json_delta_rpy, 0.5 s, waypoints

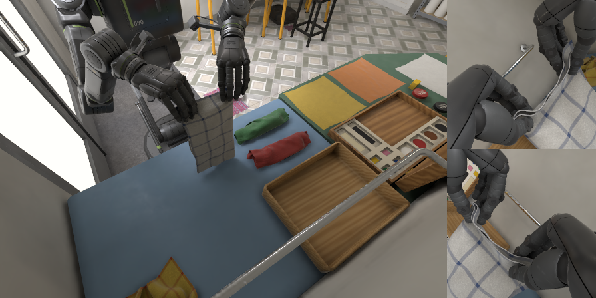R 623 -86 294, 43 27 -86, 73 46 50, 0, tips 15 37 126, 22 52 126, 4 51 127, -12 47 122, -28 49 109. L 623 12 294, 42 -28 -87, -72 48 -50, 0, tips 15 -38 124, 21 -52 126, 4 -50 125, -12 -47 122, -28 -50 109. Base. Camera 985 -205 663, -50 28 -82, 52 85 -2

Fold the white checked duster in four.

{"right": {"position": {"x": -33.1, "y": -0.1, "z": -13.6}, "thumb": {"thumb_x": 1.0, "thumb_y": 18.2, "thumb_z": -6.1}, "index": {"index_x": -1.6, "index_y": -10.3, "index_z": -3.9}, "middle": {"middle_x": 0.3, "middle_y": -5.9, "middle_z": -2.8}, "little": {"little_x": -0.1, "little_y": -0.1, "little_z": 0.0}}, "left": {"position": {"x": -33.5, "y": 1.0, "z": -13.4}, "thumb": {"thumb_x": 0.1, "thumb_y": -5.8, "thumb_z": -1.2}, "index": {"index_x": 0.3, "index_y": 4.1, "index_z": -1.9}, "middle": {"middle_x": 0.2, "middle_y": 1.8, "middle_z": -0.8}, "little": {"little_x": 0.1, "little_y": -0.2, "little_z": 0.0}}}
